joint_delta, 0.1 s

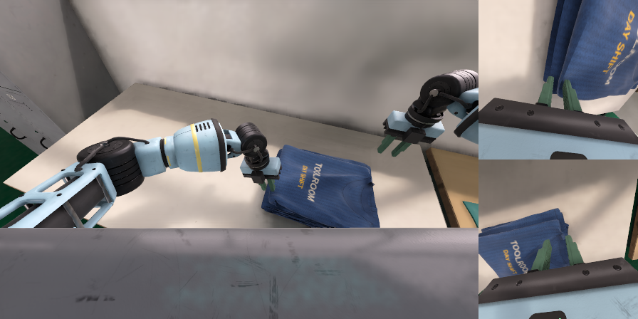R joints 84 66 -79 87 -96 88 41, 465 -462 999, 0 0 -100, -35 -94 0, 29. L joints 74 6 -87 80 -100 70 -128, 398 -96 893, -13 -32 -94, -30 -89 35, 20. Torso joints 515. Base. Head 0 52. Camera 91 0 1432, 62 0 -79, 0 -100 0

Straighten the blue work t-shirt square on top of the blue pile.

L519498491507496526518500 B500500500
